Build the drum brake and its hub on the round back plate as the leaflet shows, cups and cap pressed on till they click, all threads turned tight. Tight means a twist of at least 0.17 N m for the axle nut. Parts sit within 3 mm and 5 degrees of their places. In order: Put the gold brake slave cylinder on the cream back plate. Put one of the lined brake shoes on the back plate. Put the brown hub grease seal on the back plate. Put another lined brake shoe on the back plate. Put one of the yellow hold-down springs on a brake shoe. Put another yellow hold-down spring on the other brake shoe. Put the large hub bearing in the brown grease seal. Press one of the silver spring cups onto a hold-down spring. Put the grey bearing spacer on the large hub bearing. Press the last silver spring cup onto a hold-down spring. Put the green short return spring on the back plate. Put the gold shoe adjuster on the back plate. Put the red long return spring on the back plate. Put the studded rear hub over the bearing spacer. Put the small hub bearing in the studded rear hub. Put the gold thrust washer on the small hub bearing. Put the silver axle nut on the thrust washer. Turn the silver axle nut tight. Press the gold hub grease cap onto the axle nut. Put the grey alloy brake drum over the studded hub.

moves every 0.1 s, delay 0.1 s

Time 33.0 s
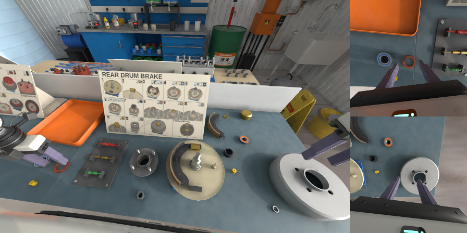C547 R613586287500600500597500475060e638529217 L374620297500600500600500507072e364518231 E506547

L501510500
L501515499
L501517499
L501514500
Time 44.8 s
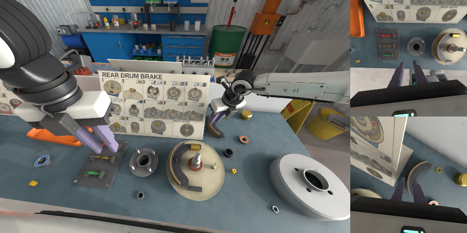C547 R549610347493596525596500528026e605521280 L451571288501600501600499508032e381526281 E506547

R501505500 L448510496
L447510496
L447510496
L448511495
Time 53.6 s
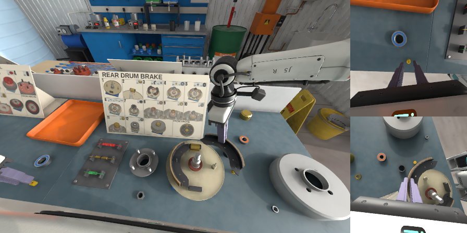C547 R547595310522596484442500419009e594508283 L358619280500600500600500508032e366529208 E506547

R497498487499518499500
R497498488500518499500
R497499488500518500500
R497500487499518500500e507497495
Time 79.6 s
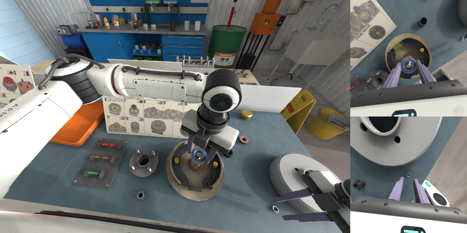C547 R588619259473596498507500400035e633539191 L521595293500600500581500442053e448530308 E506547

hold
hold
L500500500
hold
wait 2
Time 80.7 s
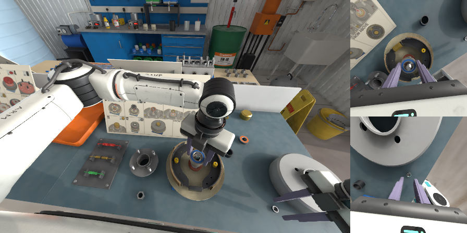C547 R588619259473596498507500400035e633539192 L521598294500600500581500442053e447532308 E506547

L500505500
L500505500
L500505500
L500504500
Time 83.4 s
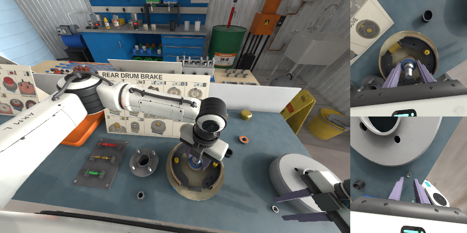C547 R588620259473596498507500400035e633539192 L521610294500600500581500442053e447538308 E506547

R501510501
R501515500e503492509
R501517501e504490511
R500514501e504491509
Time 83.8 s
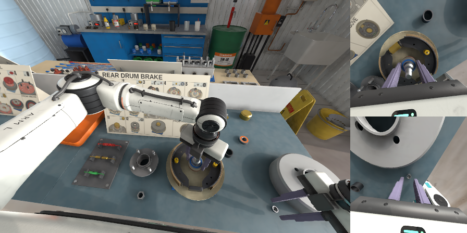C547 R589624259473596498507500400035e634538194 L521610294500600500581500442053e447538308 E506547

R500509500
R500505500
hold
hold
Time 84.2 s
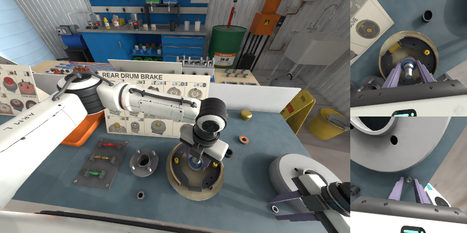C547 R589628260473596498507500400035e635535197 L521610294500600500581500442053e447538308 E506547

R500500500500500500465 L500500501500500500511
hold
hold
hold
L500500500
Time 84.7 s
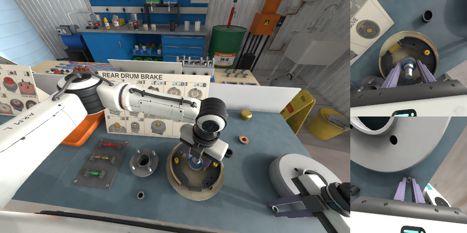C547 R589628259473596498507500400018e635535197 L521610294500600500581500442064e447538308 E506547

hold
R500499500 L500499499
R500494500 L500494500
R500486501 L500487500
R497477502 L499476500500498500500
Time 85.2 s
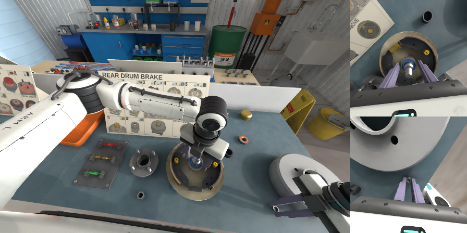C547 R589626259473596498507500400017e635535196 L521608294500600500581500442064e447537308 E506547

R492469505 L497467500500496500500
R482464511 L491459501500494500500
R473463517 L486454502500492500500
R467468521 L479454503500491500500
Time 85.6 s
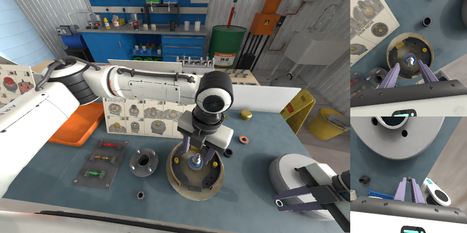C547 R583612263473596498507500400017e635535197 L518592294500600500585500448064e445531308 E506547

R463473523 L473457504500492500500
R460478525 L467461505499492501500e470477496
R459482526 L463464506499492501500e465471492
R458485527 L460468506500492500500e460471488
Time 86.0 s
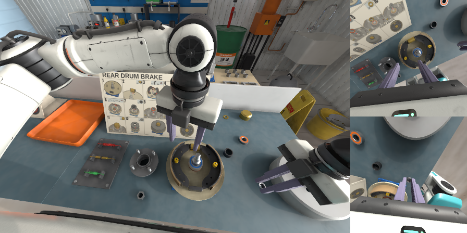C547 R567601273473596498508500400017e638531218 L505573296500600500591500459064e434521307 E506547

R457486527e487480560 L458471506500492500500
R456490528 L455474506499492501500e458485484
R458494527 L454477507499492501500e457483479
R464502522 L453480507500492501500e457490478
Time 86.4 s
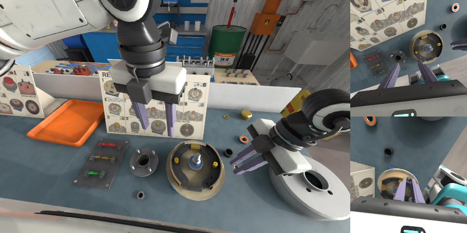C547 R548596285473596497508499400017e632523246 L486561299501600500596500470064e415511301 E506547

R473510517 L452482507500492501500e459492475
R486513510 L451483507499492501500e460492471
R496513503 L451484507499492501500e463497471
R500508500 L451486507500492501500e465499469
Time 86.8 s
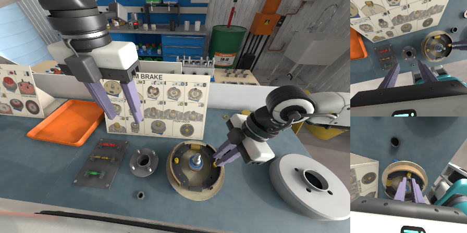C547 R538599291473596498507500400017e623521261 L465553302501600500598499482064e396507289 E506547

R500503500 L450488507500492501500e468502469
L449492507500492501500e472509472
L449496508500491501500e475514474
L450504508500491501500e477517474
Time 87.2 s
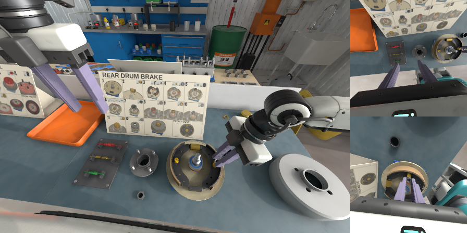C547 R538601292472596498507500400017e623522262 L443548305501600500600499495064e381509276 E506547

L453512507500492501500e479519475
R500500500 L465521505500493501500e484518480
L479526504500495501500e489514485
L491522502500496501500
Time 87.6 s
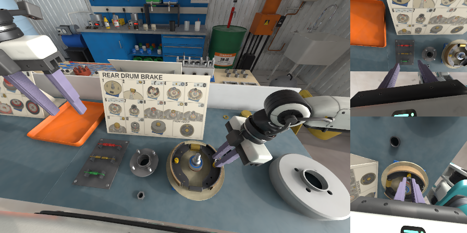C547 R538601291473596498507500400017e624522262 L425555307501600500600499506064e372517265 E506547

L497515501
L499508500
L500503500
hold
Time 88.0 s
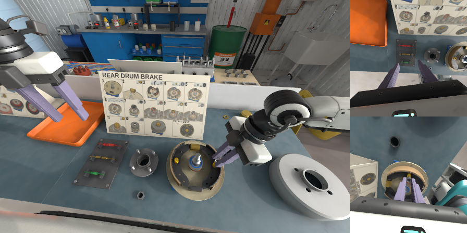C547 R538601291473596498507500400017e623522262 L424561308500600500600500509064e370520262 E506547

hold
L500500500500499500500
R500501500
R499502500
R499504500
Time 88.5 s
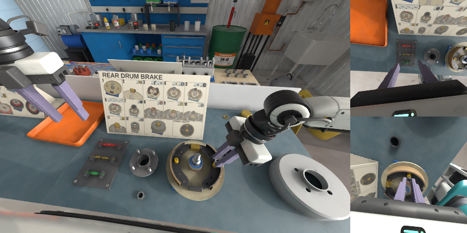C547 R538601292473596498507500400017e623522262 L424561308500600500600500510064e370520262 E506547

R500505500
R500505500
R500505500
R500505500
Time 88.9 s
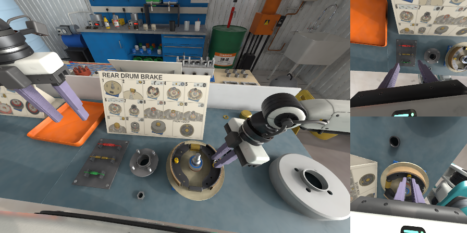C547 R538603292473596498507500400017e623523262 L424561308500600500600500510064e370520262 E506547

R500506500
R500508500
R500510500
R500507500
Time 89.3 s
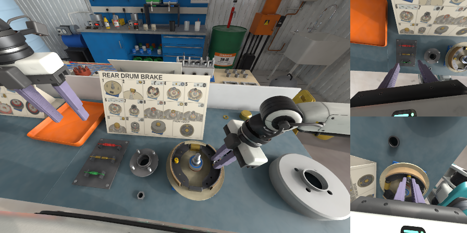C547 R538605291473596498507500400017e623524262 L424561308500600500600500510064e370520262 E506547

R500508501
hold
hold
hold
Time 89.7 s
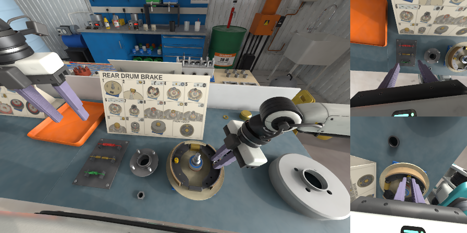C547 R538606292472596498507500400017e623525263 L424561308500600500600500510064e370520262 E506547

R500503501
R500499501
R500498501
hold
hold
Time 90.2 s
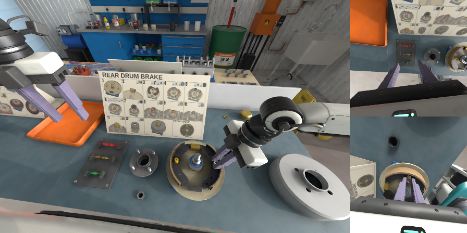C547 R538605291472596498507500400017e623525262 L424561308500600500600500510064e370520262 E506547

hold
R500500500
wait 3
R500500500500500500510
R500500500500500500509
hold
hold
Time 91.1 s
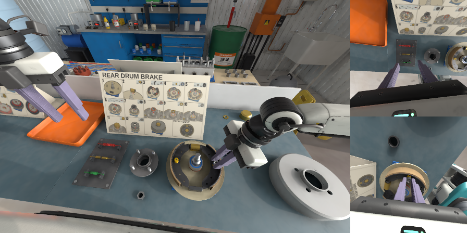C547 R538606291472596498507500400025e623525262 L424561308500600500600500510064e370520262 E506547

hold
R500495500
R500488500500501500530
R501484501500504499500
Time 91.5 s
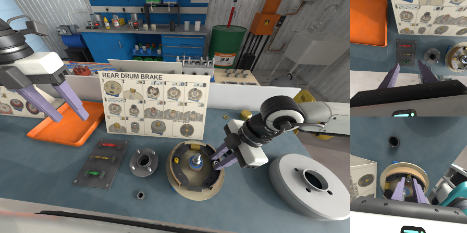C547 R538604291472596498507500400026e623524262 L424561308500600500600500510064e370520262 E506547

R503485503500509498500
R506487506499513497500
R511488509499516496500
R514492512500517496500
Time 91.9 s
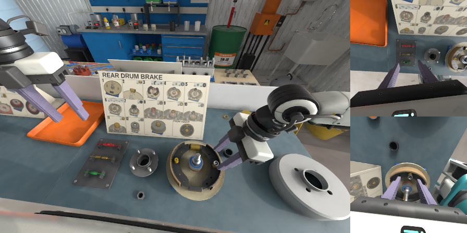C547 R540598293476597502492500400056e623521261 L424561308500600500600500510064e370520262 E506547

R516497514500517496500
R517501515499516496500
R517504515499516496500
R517506514499517497500e500497499
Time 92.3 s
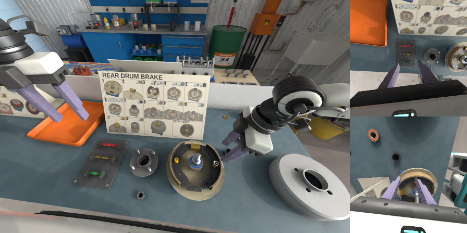C547 R547596299483598506467500406056e624519260 L424561308500600500600500510064e370520262 E506547

R517507513498517497500
R516507513498517496500
R515509512498517496500
R515510512498516497500
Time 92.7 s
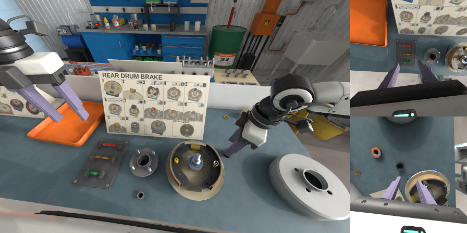C547 R554600305490599507443500418056e623519261 L424561308500600500600500510064e370520262 E506547

R515511511498516497500
R514513510498517497500
R512515509497517497500
R510517507497517497500
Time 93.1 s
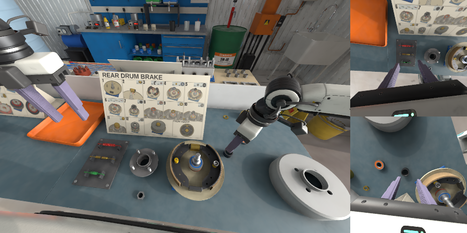C547 R560605310495600505424500435056e622520262 L424561308500600500600500510064e370520262 E506547

R508518506497516497500
R506517504498514498500e494503508
R503514502498512499500
R501512500499508499500
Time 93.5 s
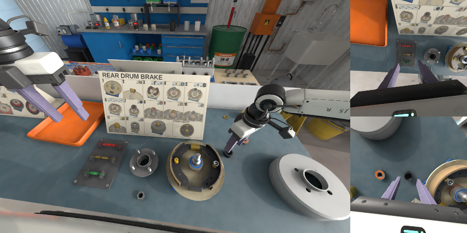C547 R563613312500600501411500454056e620523266 L424561308500600500600500510064e370520262 E506547

R500510500500504500500
R500507500500501500500
hold
hold
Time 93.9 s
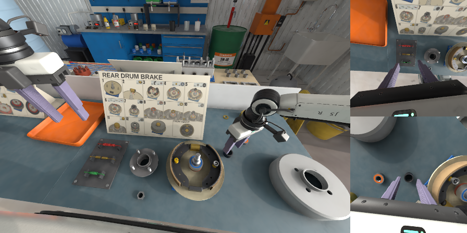C547 R564616312500600500409500459056e619524268 L424561308500600500600500510064e370520262 E506547

hold
R500506500
R500513499
R499520499
R500523500
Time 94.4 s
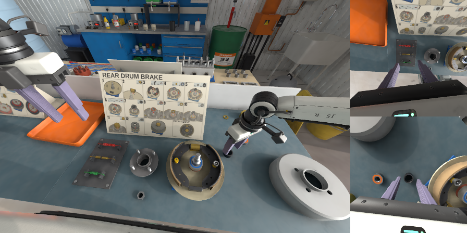C547 R563619312500600500409500459056e619526268 L424561308500600500600500510064e370520262 E506547

R500520499
R500513500
R500506500
R500502500
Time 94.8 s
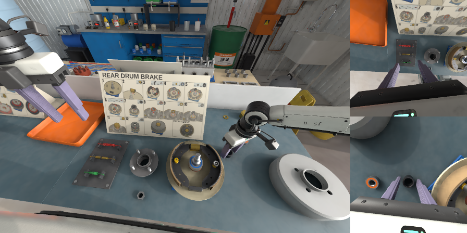C547 R563627312500600500409500459056e618530270 L424561308500600500600500510064e370520262 E506547

R500501500
hold
R500500500500500500460
R500500500500500500460
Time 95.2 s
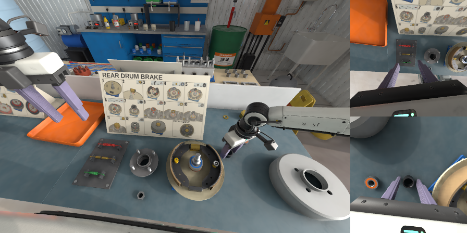C547 R563628312500600500409500459056e618530270 L424561308500600500600500510064e370520262 E506547

R500500500500500500460
R500500500500500500460
R500500500500500500490
R500500500500500500490
R500499500500500500490
R500494500
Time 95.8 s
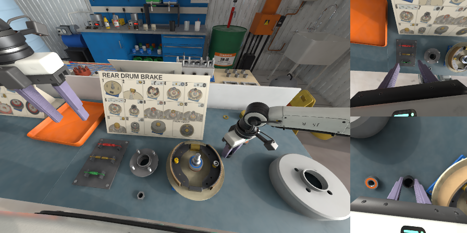C547 R563628312500600500409500459038e618530270 L424561308500600500600500510064e370520262 E506547

R500487500
R498477500
R496468499e502483496
R492462496e499480498
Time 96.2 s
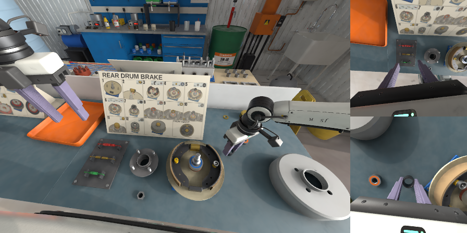C547 R563620312500600500409500459038e618527269 L424561308500600500600500510064e370520262 E506547

R487458493e499481498
R480458491e494479502
R474461489
R469465487
